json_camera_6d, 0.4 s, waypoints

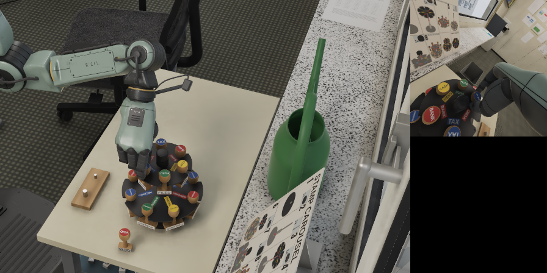R -143 71 1510, -4 71 70, -18 68 -71, 13, tips 20 33 149, 21 77 150, 8 54 76, -14 51 67. Camera 2032, 4 -71 -70
{"arm": {"position": [-0.143, 0.071, 1.510], "rotation": [0.982, 0.157, -0.103, -0.183, 0.684, -0.706], "gripper": 0.013, "thumb": [0.020, 0.033, 0.149], "index": [0.021, 0.077, 0.150], "middle": [0.008, 0.054, 0.076], "ring": [-0.014, 0.051, 0.067]}}

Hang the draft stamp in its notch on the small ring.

{"arm": {"position": [-0.146, 0.055, 1.491], "rotation": [0.985, 0.147, -0.095, -0.171, 0.686, -0.708], "gripper": 0.021, "thumb": [0.020, 0.027, 0.149], "index": [0.020, 0.083, 0.150], "middle": [0.008, 0.055, 0.078], "ring": [-0.014, 0.050, 0.071]}}
